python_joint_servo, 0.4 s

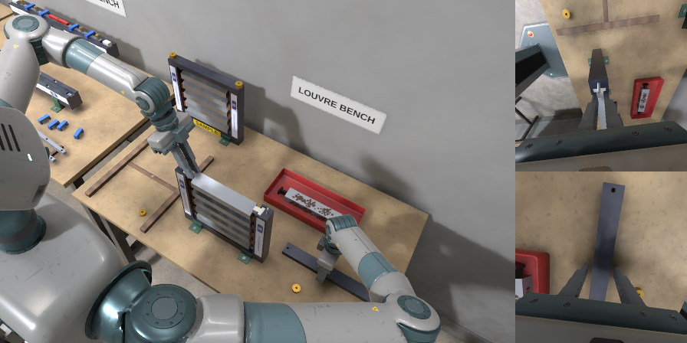R joints 72 56 -104 97 -105 63 -43, 554 -385 775, 0 0 -100, -100 1 0, 60. L joints 100 39 -105 125 -87 57 -5, 488 61 1033, 0 -38 -93, 100 2 -1, 15. Torso joints 773. Base. Camera 0 -437 1902, 54 31 -79, 53 -84 3
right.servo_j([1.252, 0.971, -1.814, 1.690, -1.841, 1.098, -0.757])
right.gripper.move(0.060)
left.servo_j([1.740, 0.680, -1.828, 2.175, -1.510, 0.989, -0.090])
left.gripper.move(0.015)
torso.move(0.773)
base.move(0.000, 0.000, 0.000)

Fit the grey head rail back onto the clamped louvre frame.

right.servo_j([1.252, 0.972, -1.813, 1.690, -1.839, 1.098, -0.759])
right.gripper.move(0.026)
left.servo_j([1.740, 0.679, -1.829, 2.177, -1.512, 0.989, -0.087])
left.gripper.move(0.042)
